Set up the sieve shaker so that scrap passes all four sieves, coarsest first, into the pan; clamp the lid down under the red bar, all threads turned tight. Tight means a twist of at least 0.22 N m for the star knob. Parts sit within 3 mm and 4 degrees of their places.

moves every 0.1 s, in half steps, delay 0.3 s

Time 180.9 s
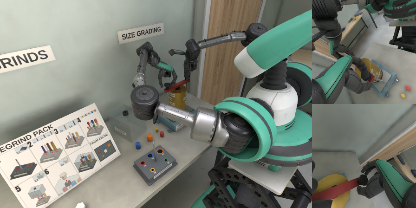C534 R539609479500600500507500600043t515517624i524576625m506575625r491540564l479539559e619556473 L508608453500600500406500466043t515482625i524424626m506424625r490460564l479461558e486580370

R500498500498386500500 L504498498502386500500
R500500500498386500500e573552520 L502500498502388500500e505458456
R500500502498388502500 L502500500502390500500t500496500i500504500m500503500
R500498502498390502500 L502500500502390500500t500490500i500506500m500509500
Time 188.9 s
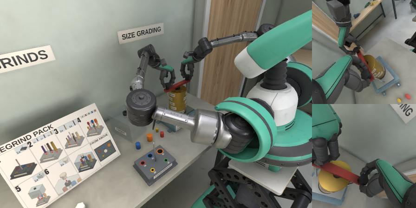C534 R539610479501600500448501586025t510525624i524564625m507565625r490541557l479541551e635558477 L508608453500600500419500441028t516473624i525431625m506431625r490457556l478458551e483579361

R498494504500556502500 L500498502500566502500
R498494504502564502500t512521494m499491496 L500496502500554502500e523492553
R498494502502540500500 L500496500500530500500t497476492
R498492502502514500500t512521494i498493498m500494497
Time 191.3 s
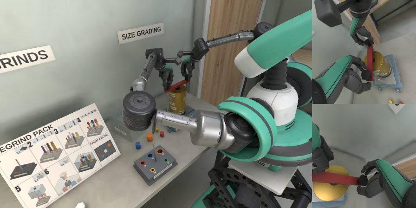C534 R539609479500600500470500595043t515517625i524576625m506576625r490540563l478540558e630556476 L508608453500600500466500406044t516482624i524424625m507424626r490459564l479461559e482575351

hold
L500500500500498500500
L500498500t500497500i500503500m500503500
Lt500491500i500509500m500509500
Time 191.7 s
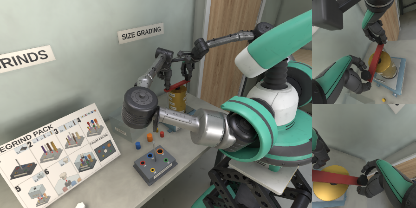C534 R539609479500600500470500595043t515517625i524576625m506576625r490540565l479539559e630556476 L509608453500600500498500400044t515482624i524424625m507424626r490460566l479461560e483570348

Lt500498500i500501500m500502500
Lt500490498i500505499m499505498r500500498l500500499
Lt500498500i500501500m500501500r499500500l500501500
Lt500497500i500501500m500501500
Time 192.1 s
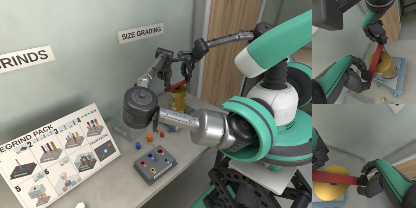C534 R539609479500600500470500595043t515517625i524576625m506576625r490540566l479539559e630556476 L509608453500600500499500400034t515478624i524429626m507429626r490460566l479461560e483570348

Lt500495499i500502499m500502499
Lt501485496i499507498m500507497r500499498l500499498
Lt502477493i498512497m499512496r500500497l501500497
Ll501499497
Lt502477493i499512498m500512497r500500497l501499497
Lr500500497
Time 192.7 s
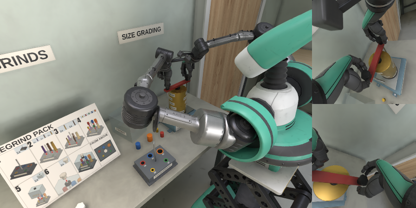C534 R539609479500600500470500595043t515517625i524576625m506576625r490540566l479539559e630556476 L509608453500600500499500400029t515474624i524430625m506430624r490460565l478461559e483570348

L500500500500504500500i499512497m500511496l500500498
L500500500500532500500t502476492r500499497l500500498
L500500500500564500500
L500500500500582500500r500499497l500499498
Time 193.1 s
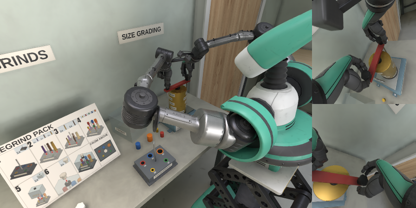C534 R539609479500600500470500595043t515517625i524576625m506576625r490540566l479539559e630556476 L508608453500600500498500400028t515474624i524431625m507431625r490460561l479460555e483570348

L500500500500580500500e497526534
R502498500 L502498500500554500500t495477493r500499498l500499498
L504498500
Lt491478492m501508497r500499499
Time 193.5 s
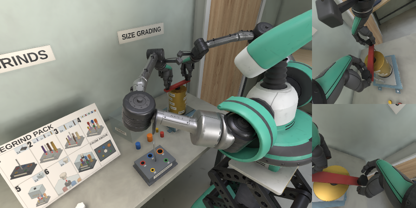C534 R539609479500600500470500595043t515517625i524576625m506576625r490540566l479539559e630556476 L508608453500600500457500410027t521473624i524430625m505433624r490459558l478459553e482575350

hold
Lt490477492r500499499
hold
L504498498500522500500t488477492
L502498500500558502500
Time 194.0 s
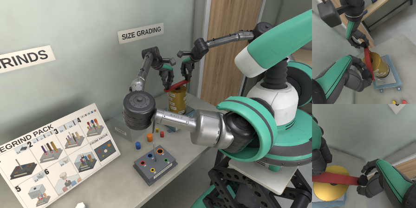C534 R539609479500600500470500595043t515517625i524576625m506576625r490540566l479539559e630556476 L508608453500600500443500418026t522473624i523430625m505433624r490458557l478459551e482576354

L502498500500564500500
L506498500500540500500e507500530
Lt490478492
hold
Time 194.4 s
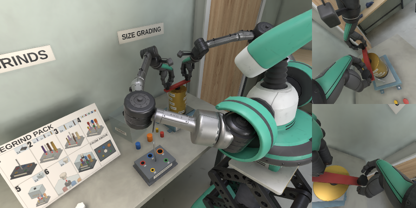C534 R539609479500600500470500595043t515517625i524576625m506576625r490540566l479539559e630556476 L508608453500600500430500428026t519473624i523429625m505433624r490457556l478459551e482578357

hold
R502498498500488500500t500499500i500502501m500502501 L506498496500498500500t494489497i500507499m501504499
R502492498500478500500 L506498496500494500500t505500500i499500500m500499500
R504466498500480500500e522492497 L506498496498490502500t505501500i500499500
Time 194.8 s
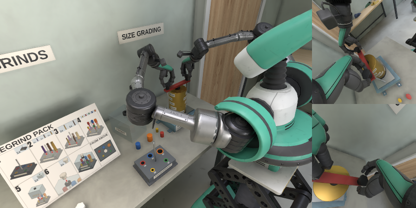C534 R539609479500600500470500595043t515517625i524576625m506576625r490540566l479539559e630556476 L508608454500600500420501440026t519473624i523429625m505434624r490457556l478459551e483578361

R508440498500490502500e520482492 L506496496498490502500t505502500i500498500m500498500
R522434495500488502500e532484493 L504492496500490500500t504501500i500497500m500498500
R540446495500482500500 L502482496500490500500t502501500i500497500m500497500
R564458494500472500500 L500462496t499507500i500494500m500491500r500500503l500501501
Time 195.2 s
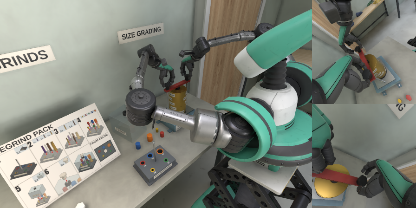C534 R539607479501600500460500592046t515517625i524578626m506577626r490540566l479539559e632556476 L508608454500600500422500437029t516475624i523428625m505433624r490457556l478459551e483578360

R580464494500466500500 L500442492500496502500t497507500i500496500m501490500r500501504l501502505
R590466492498462498500 L499442476500490502500i500498500m501494500r500502507
R588470490500462498500 L497452456500480500500t497502500
R572474490500468498500 L492462434500470500500r500500503l500500502
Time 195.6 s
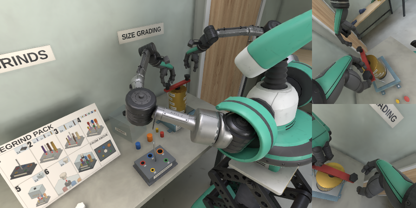C534 R546595478500600501449499586046t515517625i524578626m506577626r490540566l479539559e643555476 L508604453500600500426500432036t519478624i523425625m505429625r490457556l478459551e483576359

R552480493500476500500 L490466420500464500500m500501501r500500502l500500502
R528488495 L488470414500462500500r500500502
R510496498500496498500 L490472418500464500500l500500502e506496410
Re500492496 L492476432500470500500r500500502
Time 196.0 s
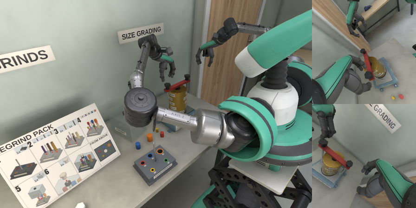C534 R564589477500600501428499570046t515517625i524578626m506577626r490540566l479539559e662563475 L508594445500600500436500423046t516483624i523423625m506422625r490459563l479461556e483573350

L495482450498478498500r500501501l500500502
L497490472498488498500
hold
hold
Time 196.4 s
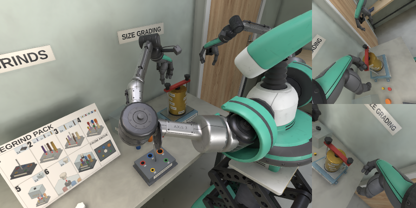C534 R567588476500600501425500566046t515517625i524578626m506577626r490540566l479539559e666565474 L506588429500600501457501410046t515483624i523423625m506423626r490459565l478461559e483573332

hold
hold
hold
hold
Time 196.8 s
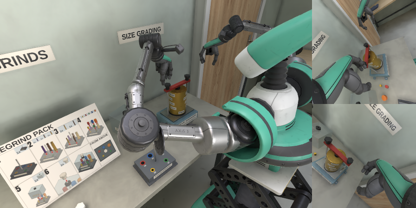C534 R567588476500600501425500566046t515517625i524578626m506577626r490540566l479539559e666564474 L505587425500600500462500408046t515483624i523423625m506423626r490460566l478461560e484573328

L500500498
hold
hold
hold
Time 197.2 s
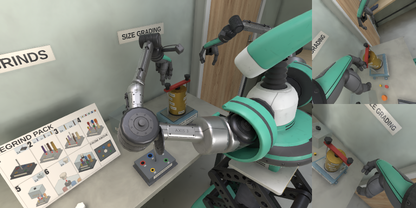C534 R567588476500600501425500566046t515517625i524578626m506577626r490540566l479539559e666564474 L505587425500600500462500408046t515483624i523423625m506423626r490460566l478461560e484573329

hold
hold
hold
hold
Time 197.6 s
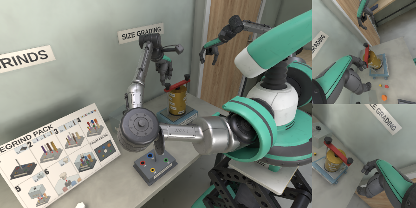C534 R567588476500600501425500566046t515517625i524578626m506577626r490540566l479539559e666564474 L505587425500600500462500408046t515483624i523423625m506423626r490460566l478461560e484573328

done
